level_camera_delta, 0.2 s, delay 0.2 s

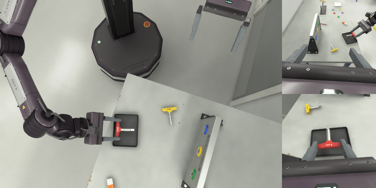R -90 841 15, 77 63 -3, -4 0 -100, 59. L 209 583 257, -25 51 -83, -94 10 34, 110. Camera 892, 0 98 18, 100 0 0

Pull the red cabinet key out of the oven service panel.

R501524499499500501490 L500500500500500500500
